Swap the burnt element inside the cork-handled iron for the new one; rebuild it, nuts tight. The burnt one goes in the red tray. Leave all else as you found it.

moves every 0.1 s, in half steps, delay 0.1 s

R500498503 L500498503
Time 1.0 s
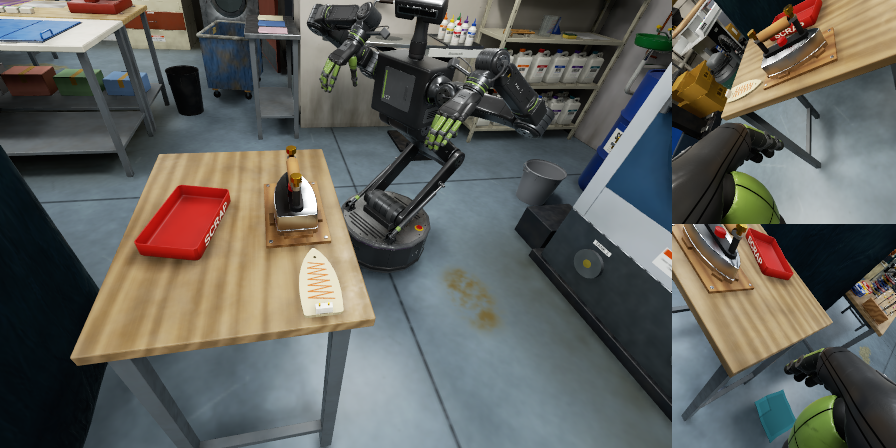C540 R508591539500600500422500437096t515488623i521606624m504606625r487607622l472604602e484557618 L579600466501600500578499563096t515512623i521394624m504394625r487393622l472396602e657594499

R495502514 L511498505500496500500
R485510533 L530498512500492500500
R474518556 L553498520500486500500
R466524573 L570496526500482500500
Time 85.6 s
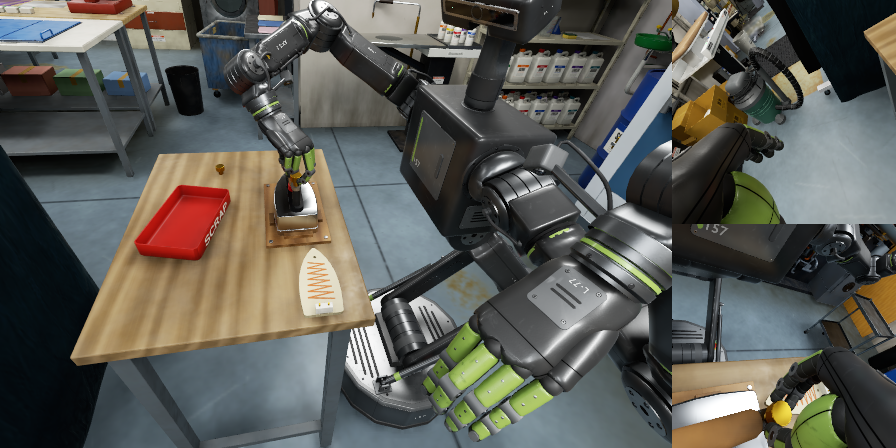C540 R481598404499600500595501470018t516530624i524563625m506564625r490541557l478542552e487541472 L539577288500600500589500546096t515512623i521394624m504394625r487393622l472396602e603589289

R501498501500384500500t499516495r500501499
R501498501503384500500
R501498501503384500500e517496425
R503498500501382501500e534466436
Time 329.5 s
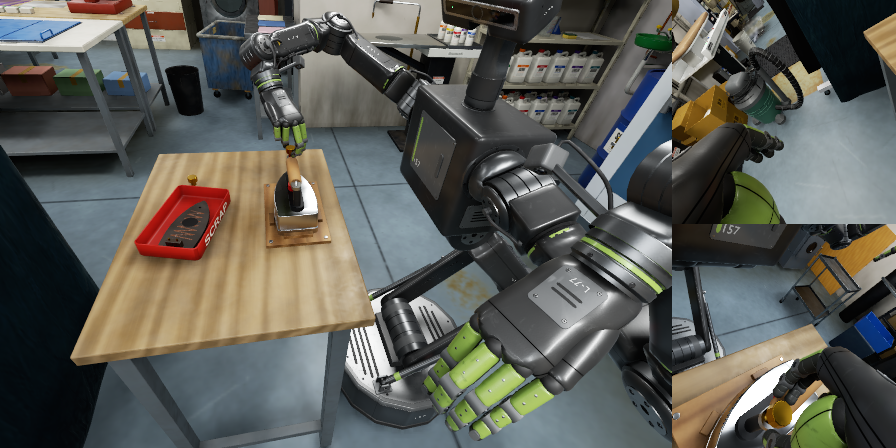C540 R475598436500600500580500440032t515523624i524570625m506571625r490540562l478540556e494549510 L539576289500600500589500546096t515512623i521394624m504394625r487393622l472396602e603589289

R500498500500386500500r500501503l500500502
R501498501500386500500r500500502e466494411
R501500501501386501500r500500502l501500501e480482417
R501500501501386501500l501500501e501452418
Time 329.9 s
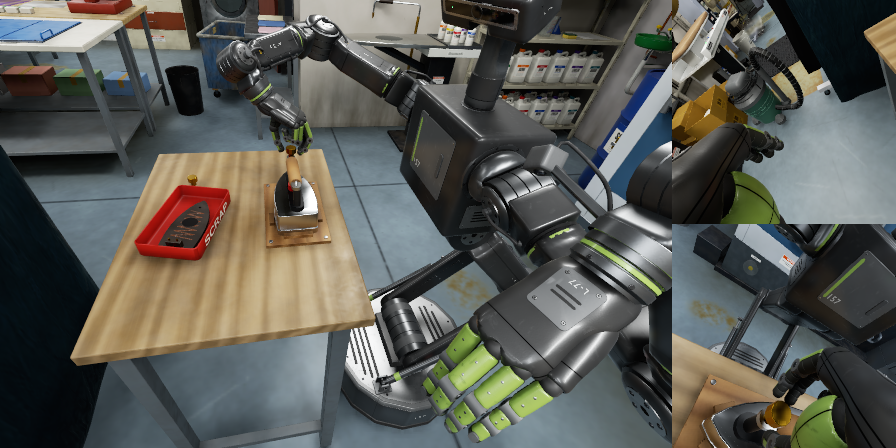C540 R475598436500600500598500522033t515523624i524570625m506571625r490540565l478540558e487547491 L539577288500600500589500546096t515512623i521394624m504394625r487393622l472396602e603589289

R500498503501386501500e519434426
R501496501500384500500l500499501e527432440
R503496503500384500500e532438458
R501498504500386500500e536444477
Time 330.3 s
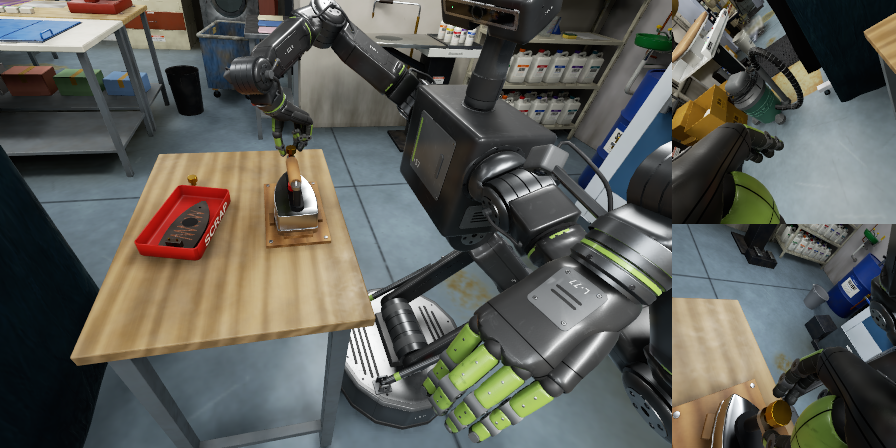C540 R475598436500600500547500588033t515523624i524570625m506571625r490540566l479539559e492533478 L539577288500600500589500546096t515512623i521394624m504394625r487393622l472396602e603589289

R501500504500386500500e532458498
R501498501499386499500
R501498501499390499500e515488542
R500498503500412500500
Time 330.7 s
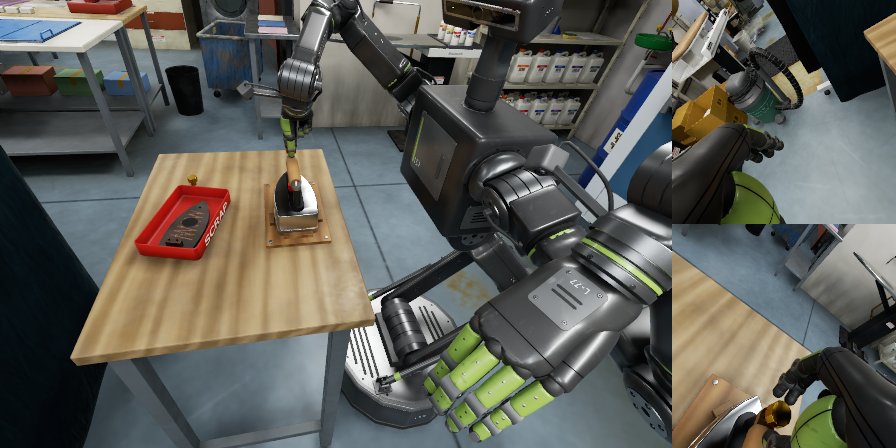C540 R475598436500600500465500594033t515523624i524570625m506571625r490540566l479539559e498527483 L539576289500600500589500546096t515512623i521394624m504394625r487393622l472396602e603589289

R501498501500436500500
R501498501500466500500
hold
hold
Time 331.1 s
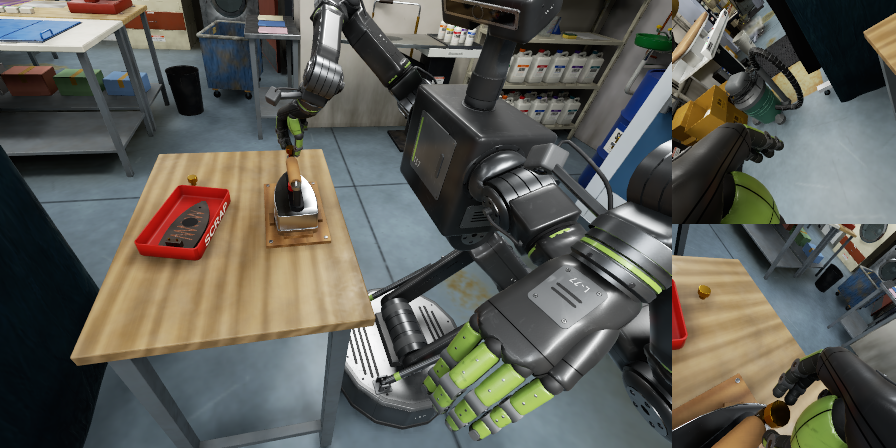C540 R475598436500600501438499579033t515523624i524570625m506571625r490540566l479539559e499527488 L539577289500600500589500546096t515512623i521394624m504394625r487393622l472396602e603589289

hold
Rt500505500i500494500m500494500
R500500503t500501500i500499500m500499500
Rt501509498i499495499m500495498r500500499l500500499
